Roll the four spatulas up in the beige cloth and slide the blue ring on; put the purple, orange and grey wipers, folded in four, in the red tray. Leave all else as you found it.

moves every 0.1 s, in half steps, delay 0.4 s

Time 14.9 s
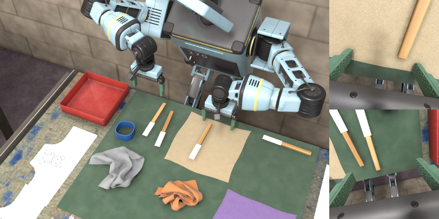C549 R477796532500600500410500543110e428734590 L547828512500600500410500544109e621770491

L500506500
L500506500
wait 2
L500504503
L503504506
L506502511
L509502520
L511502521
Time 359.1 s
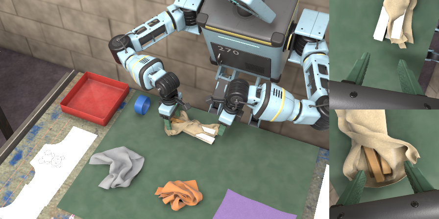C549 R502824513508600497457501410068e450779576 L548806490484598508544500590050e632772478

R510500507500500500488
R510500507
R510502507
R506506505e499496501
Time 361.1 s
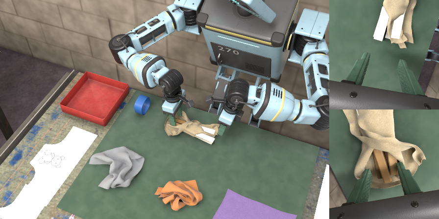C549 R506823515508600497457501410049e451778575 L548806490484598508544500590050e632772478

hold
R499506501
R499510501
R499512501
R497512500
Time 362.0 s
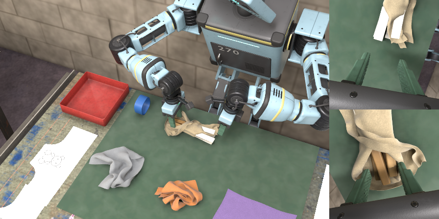C549 R505825514508600497457501410049e451779575 L548806490484598508544500590050e632772478

R499504501
R500502500
hold
hold
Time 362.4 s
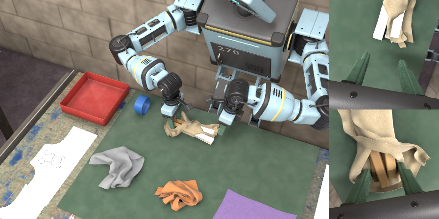C549 R504827514508600497457501410049e451780575 L548806490484598508544500590050e632772478

R500500500500500500496
hold
R500500500500500500496
hold
R501500501500500500495
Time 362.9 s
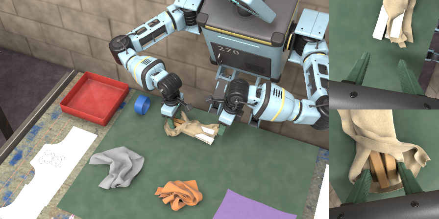C549 R504828514508600497457501410049e451781576 L548806490484598508544500590050e632772478

hold
R500502500
hold
hold
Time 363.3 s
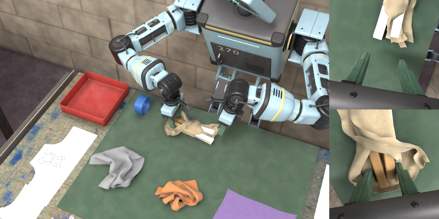C549 R504828514508600497457501410041e451781576 L548806490484598508544500590050e632772478

R500500500500500500496
hold
R500500500500500500496
hold
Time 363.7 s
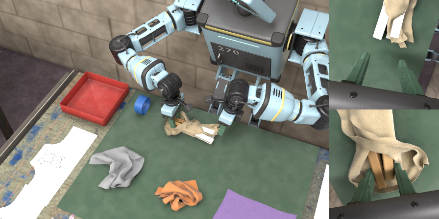C549 R504828515508600497457500410036e451781576 L548806490484598508544500590050e632772478

R500500500500500500468
hold
hold
hold
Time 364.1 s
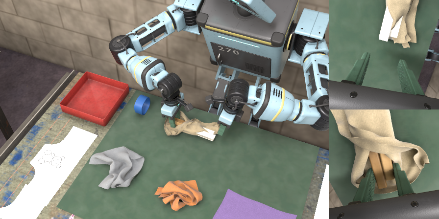C549 R504828515508600497457500410033e451781576 L548806490484598508544500590050e632772478

hold
hold
hold
hold
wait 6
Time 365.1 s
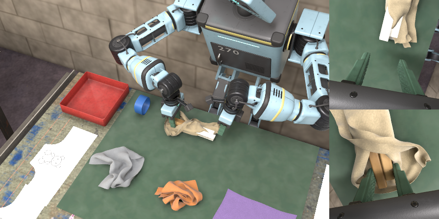C549 R504828514508600497457500410032e451781576 L548806490484598508544500590050e632772478

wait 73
L495514520497500494496
L491526541495500487493
L489530547494500486500
L490530546493500488496
L492530547494500486500
L490528546494500486500
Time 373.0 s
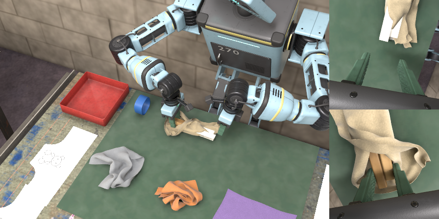C549 R504828514508600497457500410032e451781576 L548807492486599507543500590047e630772478

L490526534
L492526523
L495524517500500500500
L495522514
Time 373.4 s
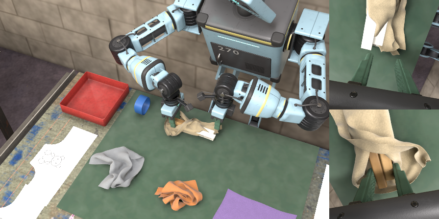C549 R504828514508600497457500410032e451781576 L546814502496600502543500590039e621774479

L496522510
L499522504
L500520500
L500518500
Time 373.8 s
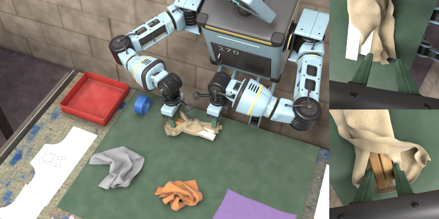C549 R504828514508600497457500410032e451781576 L544820508500600500543500590039e616776481

L500520500
L500518500
L500512500
hold
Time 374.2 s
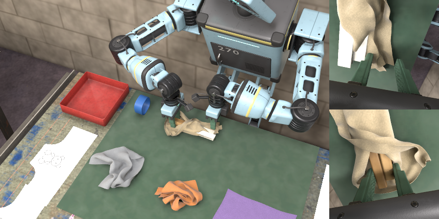C549 R504828514508600497457500410032e451781576 L543824510500600500543500590039e615779481

hold
L500506497501500499490
L500506494501500499490
L498506496501500499490
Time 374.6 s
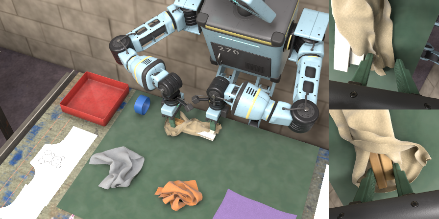C549 R504828515507600497456500410032e451781576 L543827510499600500543500590039e615781482

L500506497500500500490
L500504497500500500490
L500504497501500499490
hold
